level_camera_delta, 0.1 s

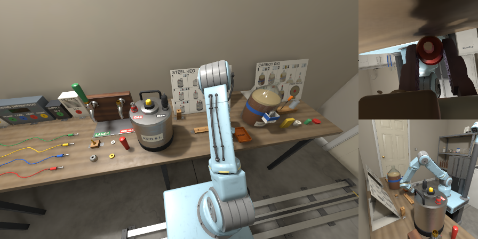R 229 609 395, -5 71 -71, 100 0 -7, 26. Camera 633, 0 73 68, 100 0 0

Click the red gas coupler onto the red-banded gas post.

R488475494502499500474
